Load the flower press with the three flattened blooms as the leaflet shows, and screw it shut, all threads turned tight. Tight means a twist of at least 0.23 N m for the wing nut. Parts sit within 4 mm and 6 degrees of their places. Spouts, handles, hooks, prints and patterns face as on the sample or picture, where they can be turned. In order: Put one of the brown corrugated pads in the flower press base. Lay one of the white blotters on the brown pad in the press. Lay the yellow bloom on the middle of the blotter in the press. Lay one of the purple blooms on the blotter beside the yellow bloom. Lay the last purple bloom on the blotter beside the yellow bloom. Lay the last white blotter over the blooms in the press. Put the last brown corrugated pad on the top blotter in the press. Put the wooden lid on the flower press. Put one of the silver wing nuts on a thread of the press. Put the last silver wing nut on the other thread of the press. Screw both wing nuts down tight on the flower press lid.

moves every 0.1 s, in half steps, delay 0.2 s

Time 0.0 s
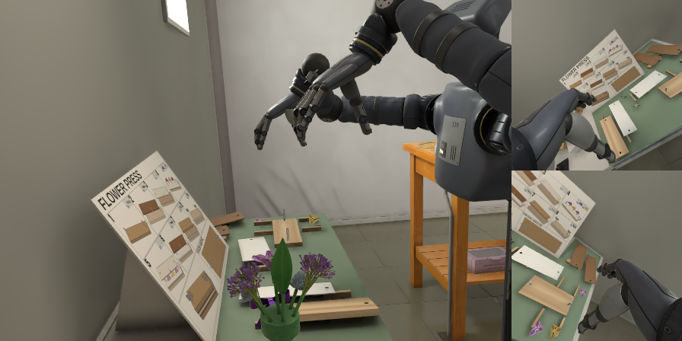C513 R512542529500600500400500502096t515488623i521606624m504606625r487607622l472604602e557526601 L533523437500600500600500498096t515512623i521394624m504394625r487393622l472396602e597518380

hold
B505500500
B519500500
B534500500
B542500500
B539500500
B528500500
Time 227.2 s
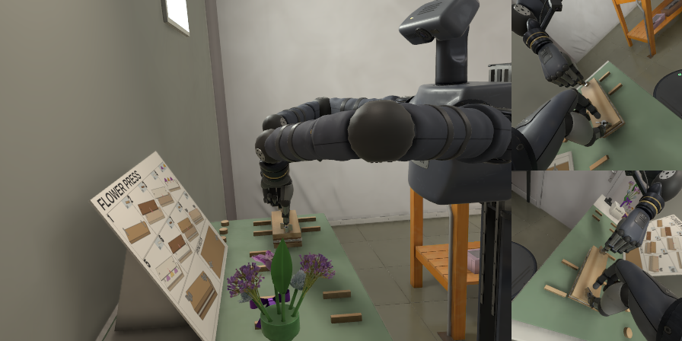C513 R511582533500600501499501400006t515532624i516562625m506543573r490540565l479539559e554530622 L511582494501600499501499400006t515468624i516438625m506456574r490460565l479461559e545521403

R500500500500442500500 L501498502502444499500
R499500503500446500500 L501500502502444499500e510452515
R498502501500446500500 L503500501499444498500e500488507
R499500498500444500500 L502500499499442498500e492522498
R501500497503442501500 L497500499500440500500e483544497
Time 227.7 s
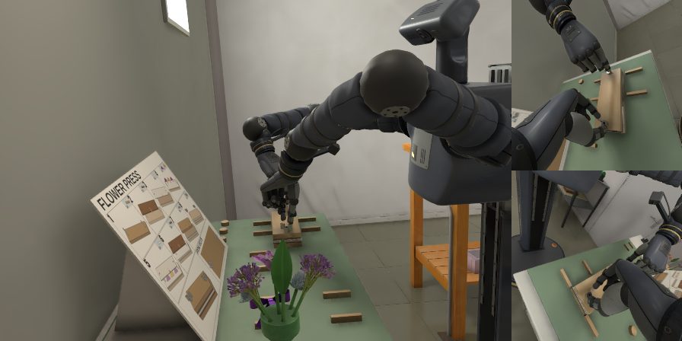C513 R511582533500600499555499417006t515531624i516562625m506543574r490540566l479539559e545534612 L511582494500600500555500417007t515469624i515438625m506456574r490460566l479461560e550504404

R500500500503430501500 L497500499498428501500
R498500501500414500500e465484430 L498500501498414501500
R500500500500406500500 L499498503501406502500
R500500500500408500500e474464429 L499498503501406502500
R500500500500438500500e486460454 L500500500498436501500
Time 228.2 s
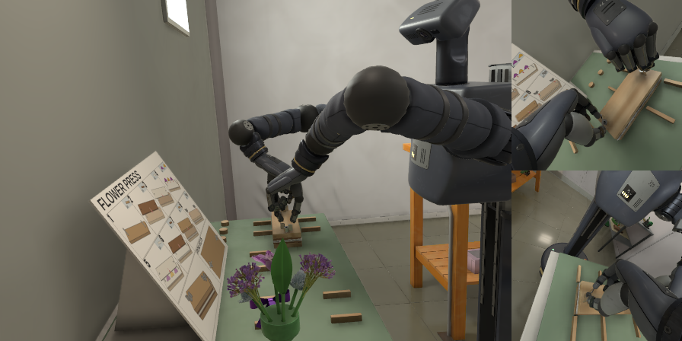C513 R511582533500600500596500471006t515531624i516562625m506543574r490540566l479539559e537533598 L511582494501600500596499470007t515469624i515438625m506456574r490460566l479461560e545509408

R500498500 L500500500497474499500
R502500499500496500500
hold
R500500500
hold
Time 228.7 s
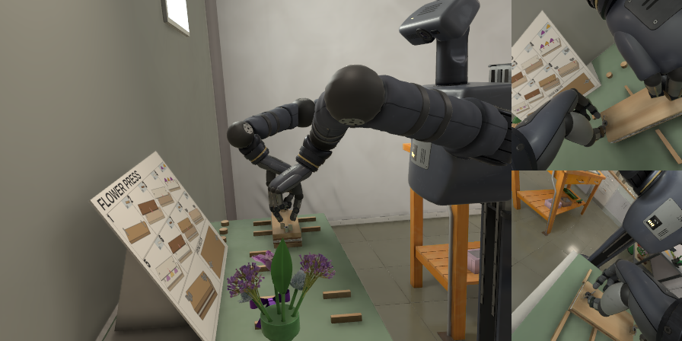C513 R511582533500600500600500508006t515531624i516562625m506543574r490540566l479539559e533527588 L511582494500600500600500508007t515469624i515438625m506456574r490460566l479461560e539507419

hold
R498514501501500502500 L501514502
R497526502 L501526502
R496526501 L500526500501500502500
R497518499500506500500 L500520500501506502500
R500510500500536500500e509502525 L502510499500538500500
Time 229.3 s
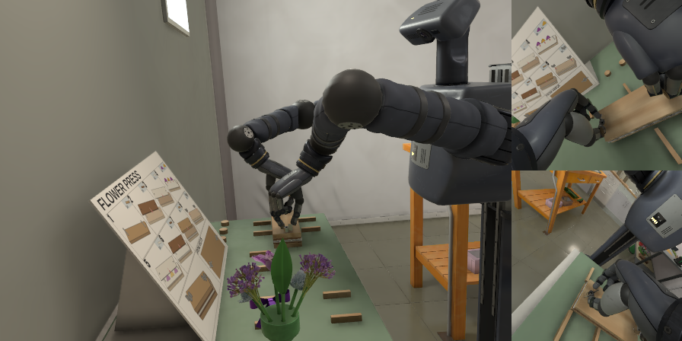C513 R510585533500600500600500508006t515531624i516562625m506543574r490540566l479539559e533529588 L511586494500600500600500508007t515469624i515438625m506456574r490460566l479461560e538509420

R501502502500570500500e516500549 L503502501500570500500e531504438
R503498501500586500500 L503498501500584500500
R502498499498586501500t501500500 L501500502500586500500e536496442
R500498500498580501500i499500500 L500500500500580500500
R500498500498572501500e532494558 L503500501500574500500e523480477
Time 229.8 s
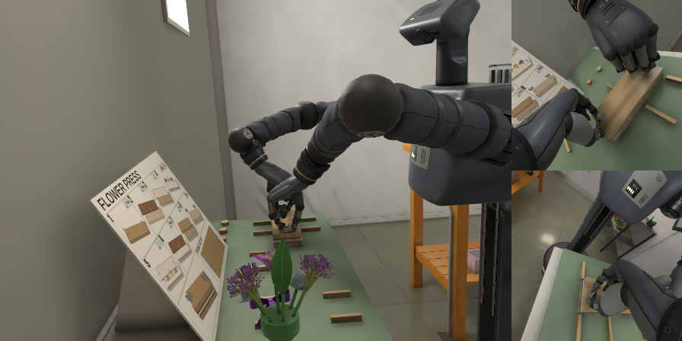C513 R510588533500600501590500457007t514531624i516563625m506543574r490540566l479539559e536531596 L511588494500600499590500457008t515469624i515436626m506456574r490460566l479461560e543511410

R500500500500566500500t502501500 L503500501502568499500i500501499
R500498500500560500500 L500498500502560499500
R500500500498556501500e531490542 L497498499501556502500e500530486
R500500500498556501500 L499500498501558502500i500501500
R500498500500560500500 L502500499500562500500t499499500
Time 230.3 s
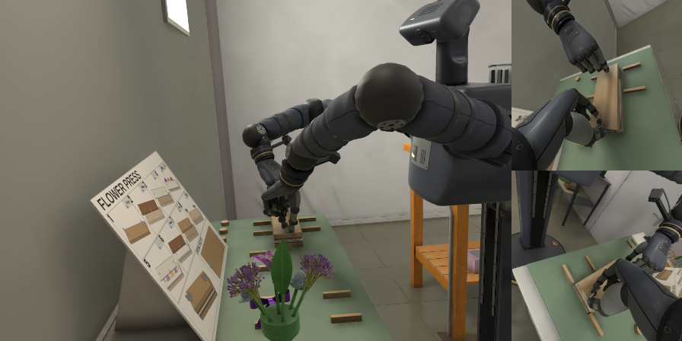C513 R510587533500600501546501411007t515530625i515563626m506543574r490540566l479539559e545530611 L511588494500600500547499412008t515470624i515437625m506456574r490460566l479461560e548508404

R500500500500566500500e532476534 L500500500500566500500t499498500
R501500502498568501500 L501500502500570500500i500502500
R500500500498570501500e528452520 L503500501500574500500
R500500500500572500500 L500500500500572500500
R500500500500568500500i499499499 L500500500500566500500e470520542
